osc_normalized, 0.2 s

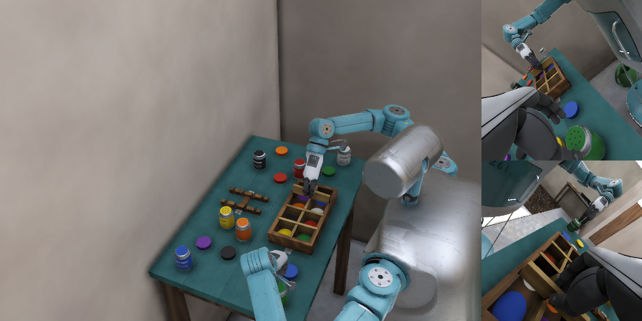R 477 -127 927, 5 5 -100, -18 98 5, 4, tips 16 37 124, 22 56 125, 4 56 125. L 372 266 947, 0 0 -100, -26 97 0, 56, tips 15 -11 124, 21 -83 126, 4 -83 125. Base. Camera -55 914 2004, 49 -61 -62, -82 -57 -8

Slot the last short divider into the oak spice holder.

[0.004, 0.002, -0.020, -0.014, 0.039, 0.013, 1.00, 0.000, 0.000, 0.000, 0.000, 0.000, 0.000, 0.000, 0.000, 0.000, 0.000, 0.000, 0.000, 0.000, 0.000, 0.000, -0.18, 0.000, 0.000, 0.000, 0.000, 0.000, 0.000, 0.000, 0.000, 0.000, 0.000, 0.000, 0.000]
